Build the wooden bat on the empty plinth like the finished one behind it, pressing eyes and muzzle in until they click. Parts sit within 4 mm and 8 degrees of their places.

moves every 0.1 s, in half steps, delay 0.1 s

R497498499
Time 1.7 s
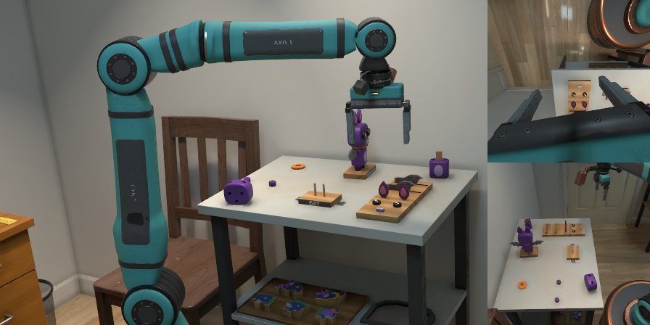C516 R570601610500600500406500534110

R491498508
R483498521
R464500547502502499500
R447504576503504498500
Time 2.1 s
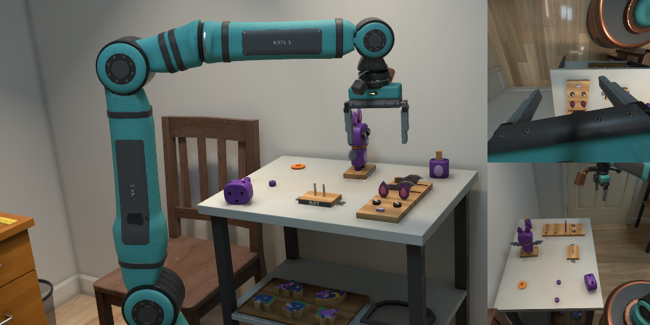C516 R569601612500600500406500534110

R432510597505508497500
R424514607508512497460
R423520608511516495460
R422522611516518495460
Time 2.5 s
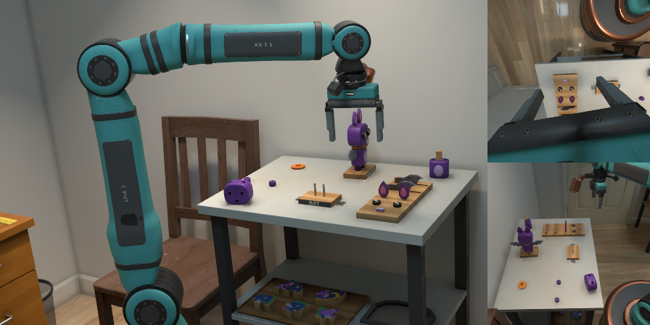C516 R558603628501600502408500539091

R420524612516520492460
R422526611516520492467
R422528611514520493500
R424530610514520493500
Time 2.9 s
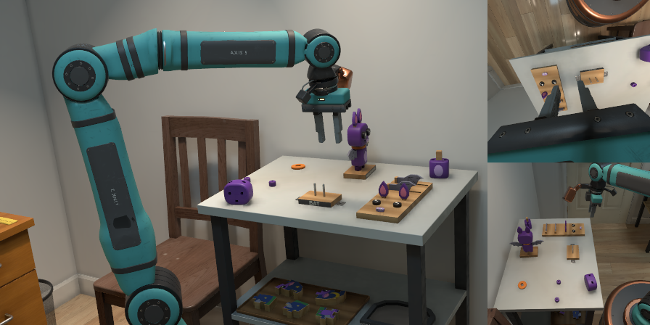C516 R545608647506599510413501549033

R424532610516522492500
R425534609515522490500
R425536609515522490500
R427538608515520490500
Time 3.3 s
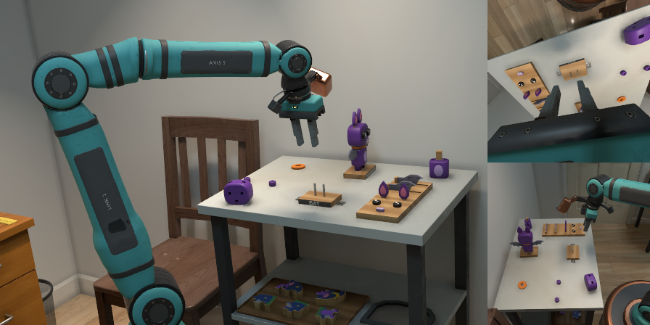C516 R532614666513598516420501560033

R428542609514520488500
R432546607514520488500
R434550608514520488500
R436552607514520488500
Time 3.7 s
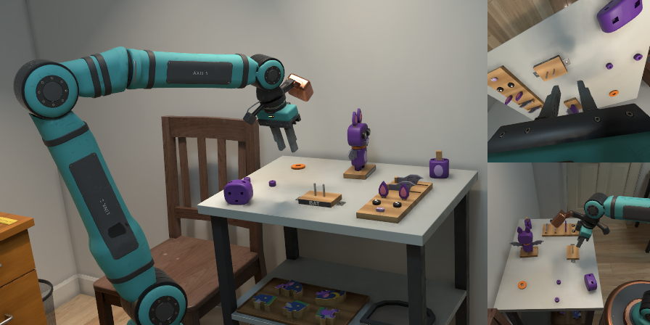C516 R520621685522595521428501569033

R440558606512520490500
R444562604512520490500
R452570601511518491500
R459578598509516492500
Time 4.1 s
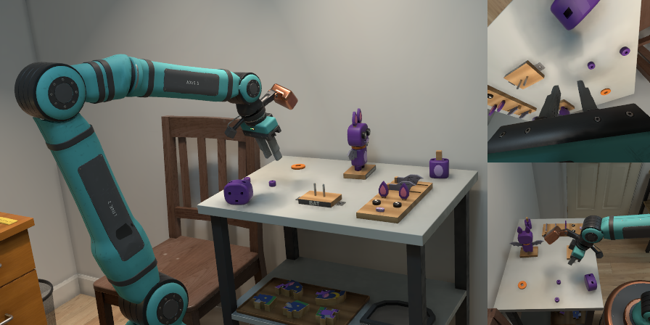C516 R511632703530592524437501578033

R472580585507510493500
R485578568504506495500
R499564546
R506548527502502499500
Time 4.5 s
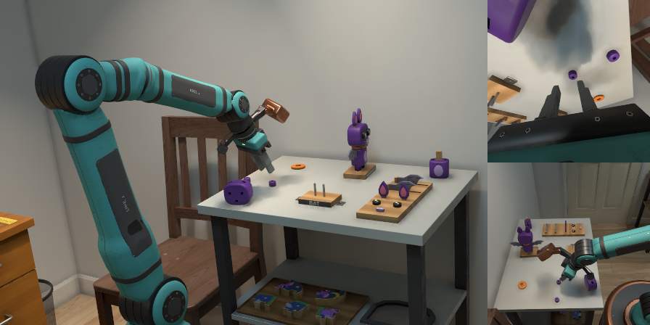C516 R506645717536590525442501581033

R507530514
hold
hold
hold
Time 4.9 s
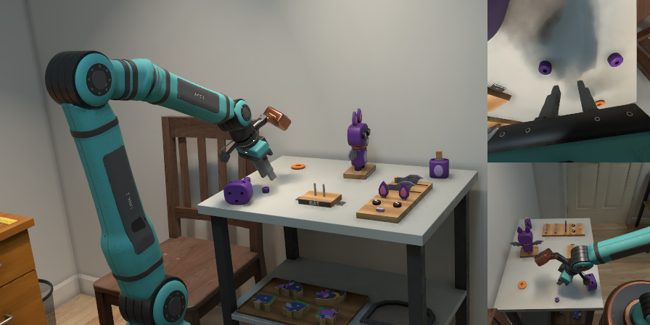C516 R507651719536590525443500582033

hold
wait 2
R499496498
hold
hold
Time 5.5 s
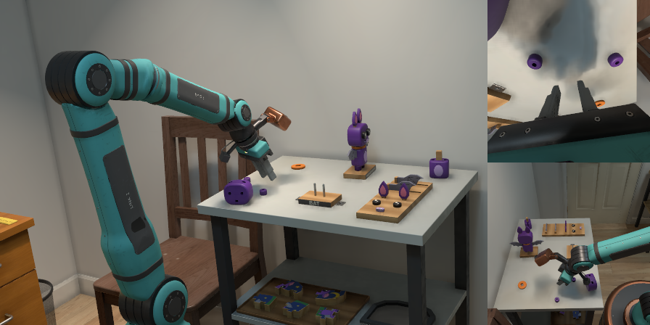C516 R507651719536590525443500582033

hold
R498496497
R494490487500498500500
R489484472499492503500
R477484443496482505500
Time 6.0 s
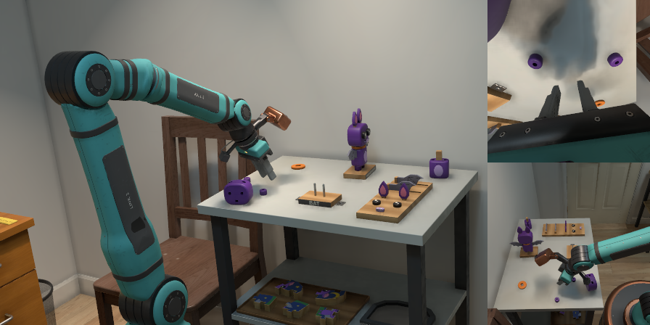C516 R507650719536590525442500582033

R467490421496470508500
R466502415494468509500
R472512428494474506500
R487530458496484505500
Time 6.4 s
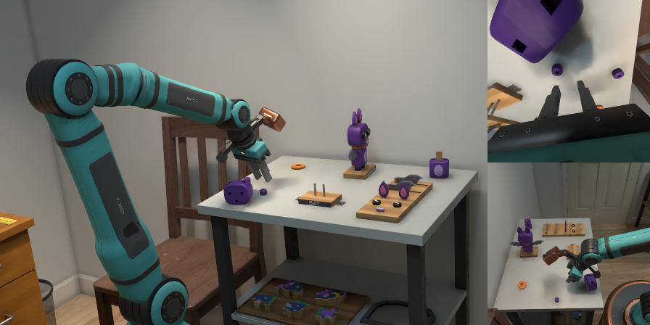C516 R502648708529592528431500573033

R499540484
R507540500
R506530506
hold
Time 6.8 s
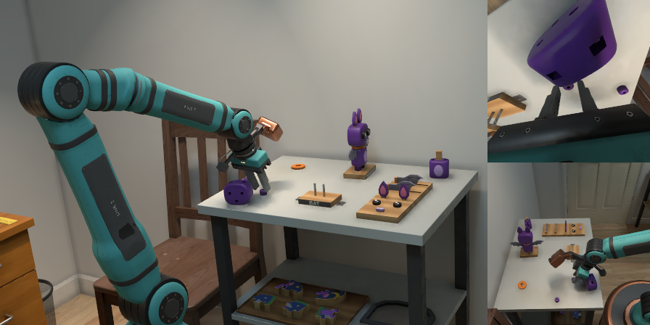C516 R501655703525593528426499568033

R501504502
hold
R501498497500500500467
hold
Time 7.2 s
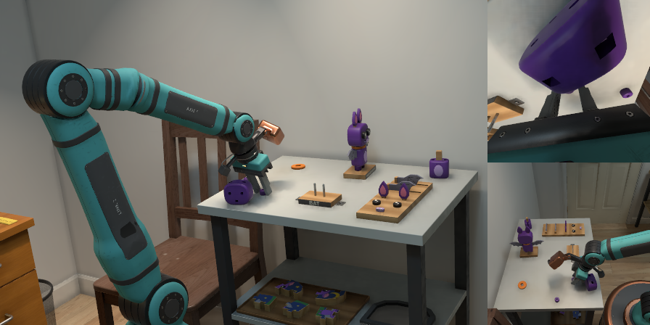C516 R502657704525593528426500568033

R499498498
hold
hold
hold
R502482496
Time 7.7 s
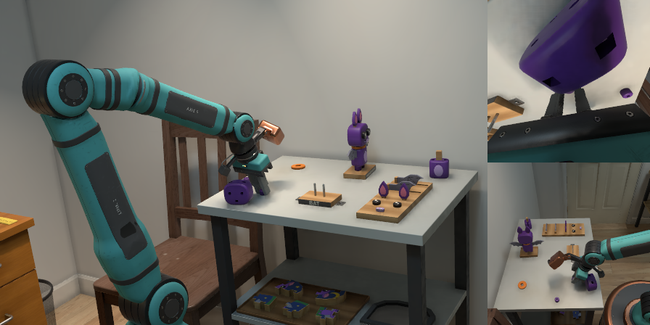C516 R502657704525593528426500568020

R509464492500504500500
R534442475500516500500
R564432458500532500500
R590432441500546500500
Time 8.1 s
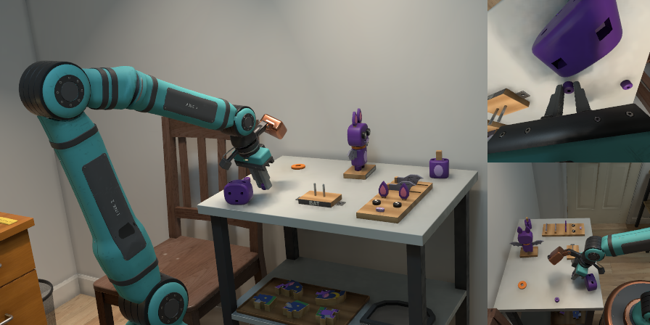C516 R505651701526593527430499571020

R604438432499556498500
R611450425499560498500
R612462422499560498500
R604478429499552498500
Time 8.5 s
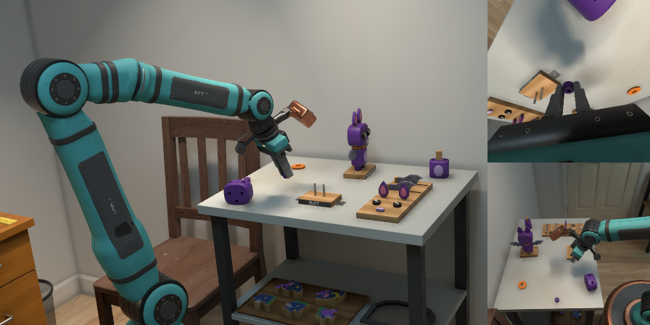C516 R522641690533593518456499590020

R589494439499540498500
R562510457499526498500
R539518472499514498500
R517516486
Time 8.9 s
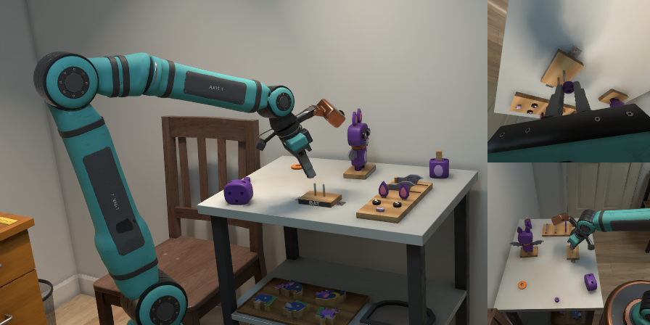C516 R537640681536593510477499597020

hold
hold
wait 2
R500502500
R500508500
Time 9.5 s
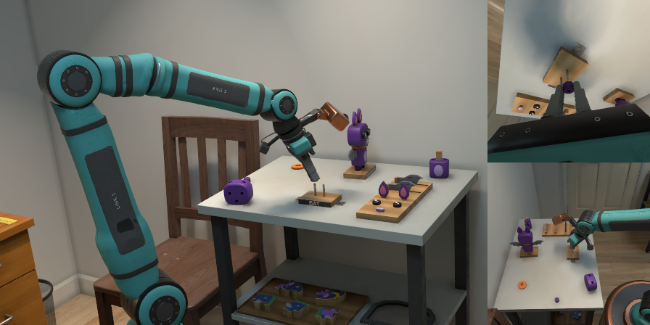C516 R538642680536593509478499598020

R500512500
R497512499
R497512499
R497512499
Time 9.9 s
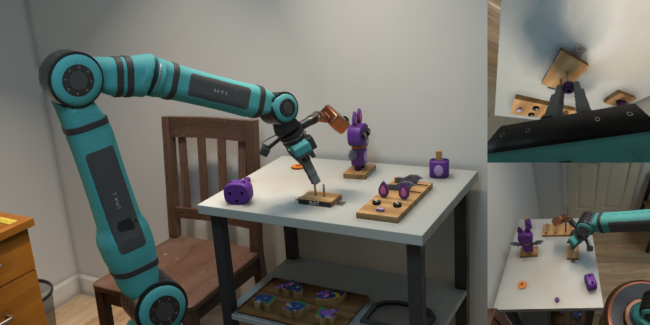C516 R538644680536593509478499598020

R499514498
R499512498
R499512498
R499510498
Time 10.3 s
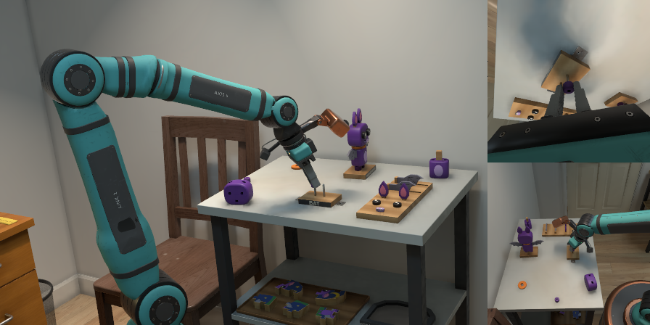C516 R538647680536593509478499598020

R499512498
R499512498
R499512498
R499512498
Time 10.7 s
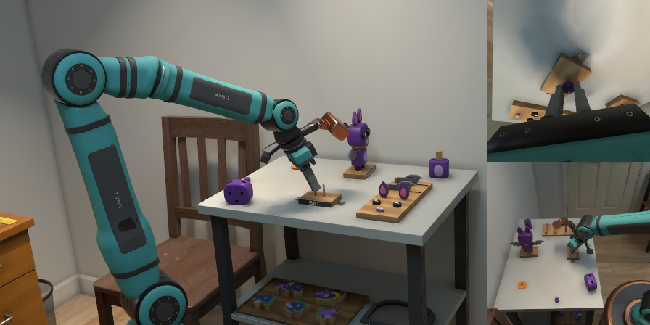C516 R538649680536593509478499598020

R499512498
R499512498
R499512498
R499512498498500501500
